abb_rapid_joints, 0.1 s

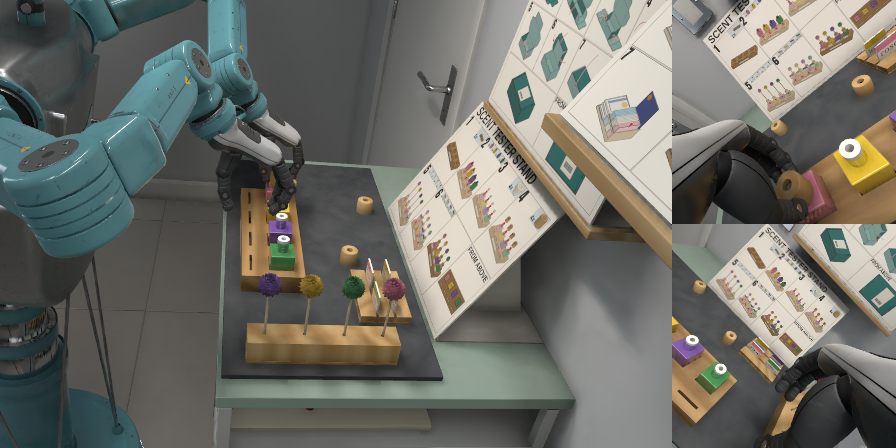R joints 123 60 -91 138 76 -85 76, 420 -201 213, 0 0 -100, 100 6 0, 50, tips 15 14 124, 24 79 125, 7 79 125. L joints 125 27 -121 123 61 -72 111, 483 111 97, 0 1 -100, -99 -16 0, 23, tips 15 -27 124, 24 -66 126, 6 -64 125. Torso joints 270. Base. Camera 375 -1062 715, 17 84 -52, 98 -12 13
T_ROB_R: MoveAbsJ [122.9,60.1,-91.5,138.3,76.4,-84.6,76.0], vmax, fine, tool0;
T_ROB_R: g_MoveTo 50.0;
T_ROB_R: Set_thumb [15.0,14.2,124.3];
T_ROB_R: Set_index [23.7,79.1,125.1];
T_ROB_R: Set_middle [6.6,79.2,125.1];
T_ROB_L: MoveAbsJ [124.7,27.0,-121.5,122.5,61.5,-71.8,111.3], vmax, fine, tool0;
T_ROB_L: g_MoveTo 23.1;
T_ROB_L: Set_thumb [15.4,-26.8,124.1];
T_ROB_L: Set_index [24.4,-65.9,125.5];
T_ROB_L: Set_middle [6.2,-63.9,125.1];
Set_torso [270.1];
Set_base [0.0,0.0,0.0];

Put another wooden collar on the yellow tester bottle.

T_ROB_R: MoveAbsJ [122.9,60.1,-91.5,138.4,76.4,-84.7,76.1], vmax, fine, tool0;
T_ROB_R: g_MoveTo 50.4;
T_ROB_R: Set_thumb [15.0,14.3,124.3];
T_ROB_R: Set_index [23.7,79.2,125.1];
T_ROB_L: MoveAbsJ [125.5,36.4,-124.2,123.9,57.5,-52.4,83.7], vmax, fine, tool0;
T_ROB_L: g_MoveTo 8.5;
T_ROB_L: Set_thumb [16.6,-47.5,118.2];
T_ROB_L: Set_index [22.5,-55.0,122.5];
T_ROB_L: Set_middle [6.0,-54.9,121.8];
